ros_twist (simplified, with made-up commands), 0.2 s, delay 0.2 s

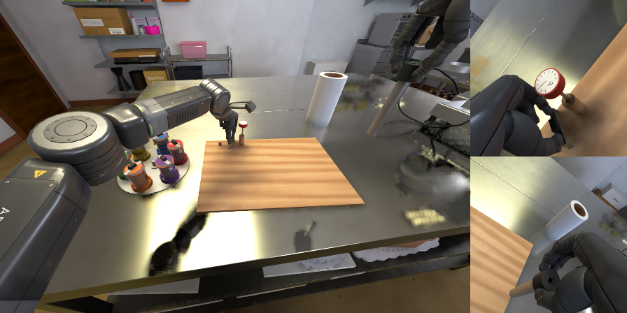R 494 -310 344, 0 0 -100, 100 0 0, 23, tips 15 28 124, 24 64 125, 7 67 126, -10 43 56, -22 42 51. L 721 13 50, -1 1 -100, -96 29 1, 17, tips 15 -24 124, 15 -70 126, 7 -43 74, -10 -40 66, -21 -39 59. Base. Head 0 30. Camera 174 -2 414, 76 0 -65, 0 -100 0

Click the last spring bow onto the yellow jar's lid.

right_twist: {linear: {x: 0.000, y: 0.000, z: 0.000}, angular: {x: 0.00, y: 0.00, z: 0.00}}
right_gripper: {position: 0.008}
right_thumb: {thumb_x: 0.005, thumb_y: 0.000, thumb_z: 0.000}
right_index: {index_x: -0.005, index_y: -0.003, index_z: 0.001}
right_middle: {middle_x: 0.000, middle_y: 0.000, middle_z: 0.000}
right_ring: {ring_x: 0.000, ring_y: 0.000, ring_z: 0.000}
right_little: {little_x: 0.000, little_y: 0.000, little_z: 0.000}
left_twist: {linear: {x: -0.003, y: 0.002, z: -0.002}, angular: {x: 0.00, y: 0.00, z: 0.00}}
left_gripper: {position: 0.017}
left_thumb: {thumb_x: 0.000, thumb_y: 0.000, thumb_z: 0.000}
left_index: {index_x: 0.000, index_y: 0.000, index_z: 0.000}
left_middle: {middle_x: 0.000, middle_y: 0.000, middle_z: 0.000}
left_ring: {ring_x: 0.000, ring_y: 0.000, ring_z: 0.000}
left_little: {little_x: 0.000, little_y: 0.000, little_z: 0.000}
cmd_vel: {linear: {x: 0.000, y: 0.000}, angular: {z: 0.00}}
head: {pan: 0.00, tilt: 0.00}
